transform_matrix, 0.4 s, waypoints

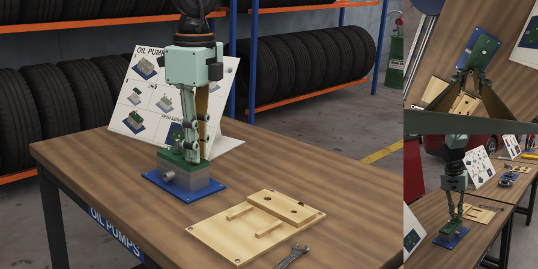R 764 234 103, 0 0 -100, 38 93 0, 18. Base. Camera 873 -644 467, -10 93 -34, 99 11 -1
matrix: -0.926 0.377 0.000 0.764 0.377 0.926 -0.003 0.234 -0.001 -0.003 -1.000 0.103; gripper: 0.018
base: 0.000 0.000 0.000

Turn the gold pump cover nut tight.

matrix: -0.925 0.380 0.000 0.764 0.380 0.925 -0.003 0.234 -0.001 -0.002 -1.000 0.103; gripper: 0.000
